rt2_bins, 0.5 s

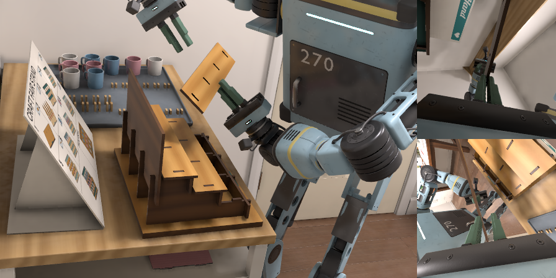R 322 -309 298, -22 63 -74, 28 -69 -67, 21. L 301 -193 223, 34 -70 63, -25 58 77, 5. Base. Camera 1331 519 724, -72 -51 -46, -62 77 12

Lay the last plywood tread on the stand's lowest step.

0 103 43 87 91 111 144 206 110 176 86 176 159 174 255 128 128 128
